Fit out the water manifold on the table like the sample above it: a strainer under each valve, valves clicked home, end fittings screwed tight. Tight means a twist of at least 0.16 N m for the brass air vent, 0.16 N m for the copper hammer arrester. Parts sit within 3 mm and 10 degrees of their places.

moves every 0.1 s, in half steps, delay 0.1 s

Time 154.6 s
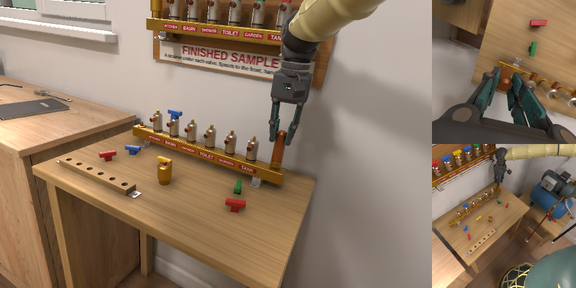C524 R547554395502600503418500557025e547456279

R497502497502606504500
R497502497502608504500
R497502497502608504500
R497502497502608504500
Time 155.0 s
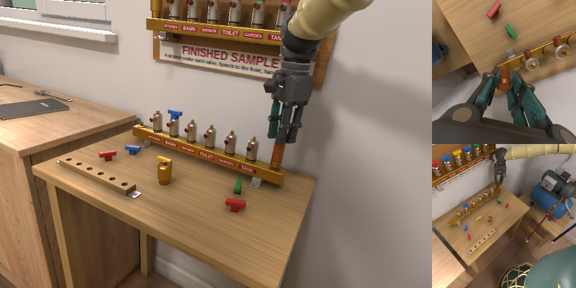C524 R547554395502600503485497599025e542449283

R497502497502608504500
R497502497503608503500
R497502497503608503500
R497500497503598503500
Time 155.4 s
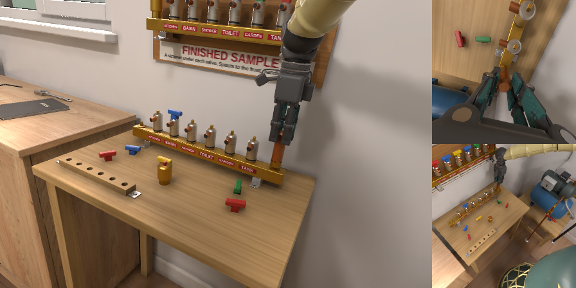C524 R547554395502600503562497578025e536442287

R497500497503578503500
R497500497502552501500
R497500497500526500500
hold
